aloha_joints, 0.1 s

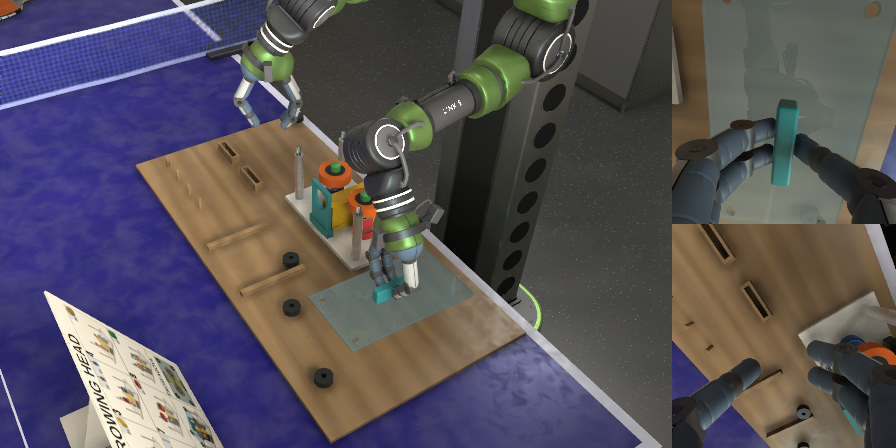R joints -34 -3 106 -34 -82 -121, 442 -49 180, 0 0 -100, -90 44 0, 36, tips 0 -27 146, 12 26 146, -12 26 146. L joints 7 -3 90 -40 -82 -95, 440 339 86, 0 0 -100, 2 100 0, 8, tips 0 13 144, 12 -12 147, -12 -12 146. Torso joints 759. Base. Camera 948 938 901, -42 -62 -66, -84 54 2
[0.131, -0.050, 1.571, -0.698, -1.436, -1.651, 0.07, 0.000, 0.013, 0.144, 0.012, -0.012, 0.147, -0.012, -0.012, 0.146, -0.597, -0.057, 1.851, -0.601, -1.428, -2.107, 0.29, 0.000, -0.027, 0.146, 0.012, 0.026, 0.146, -0.012, 0.026, 0.146, 0.759, 0.000, 0.000, 0.000]

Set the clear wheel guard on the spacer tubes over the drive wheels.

[0.076, -0.113, 1.814, -0.677, -1.522, -1.832, 0.00, 0.000, -0.017, 0.125, 0.012, 0.015, 0.132, -0.012, 0.013, 0.133, -0.597, -0.058, 1.851, -0.601, -1.428, -2.107, 0.29, 0.000, -0.027, 0.146, 0.012, 0.026, 0.146, -0.012, 0.026, 0.146, 0.759, 0.000, 0.000, 0.000]
